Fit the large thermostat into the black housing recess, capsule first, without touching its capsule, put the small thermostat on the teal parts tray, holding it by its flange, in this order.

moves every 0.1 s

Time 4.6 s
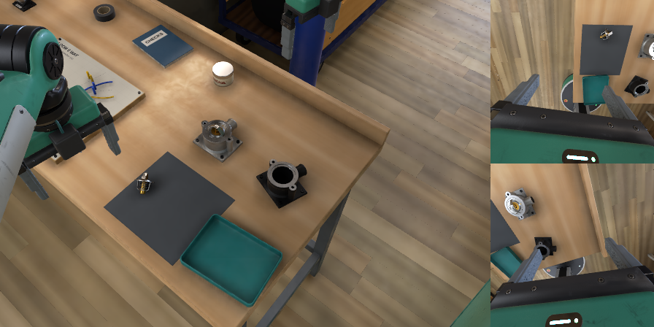C555 R530643422501600500576499565110e623599413 L437635340500600500576500565110e434592247

R501499499 L501499499
R498501498
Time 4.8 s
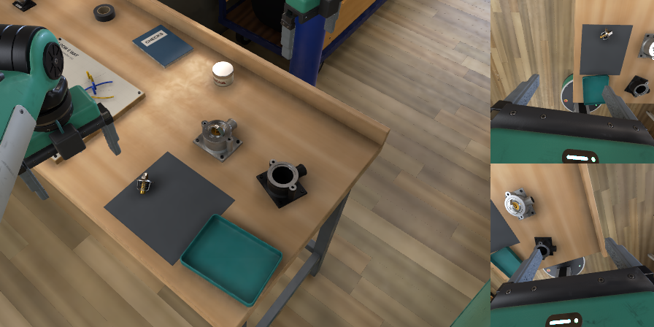C555 R530643422501600500576499565110e623599413 L437635340500600500576500565110e434592247

R493505497500499500500
R485511495500498500500
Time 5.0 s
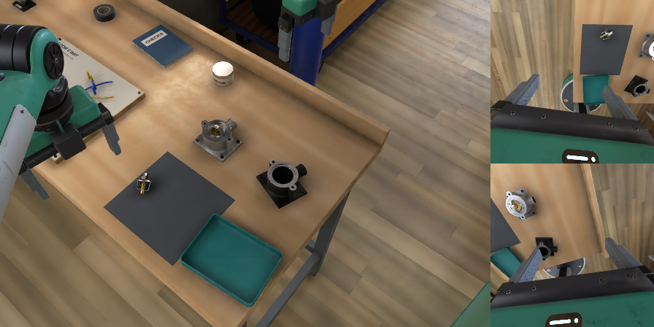C555 R529644422501600500575499566110e621599413 L437635340500600500576500565110e434592247

R478516493500498500500
R470521490500497500500
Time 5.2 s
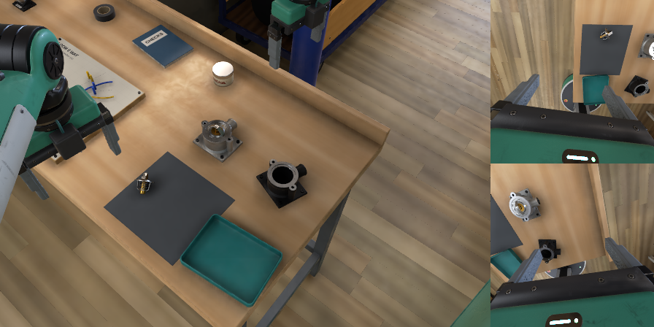C555 R522649420501600500574499567110e617601413 L437635340500600500576500565110e434592247

R465525488500496501484
R462528488500496501500
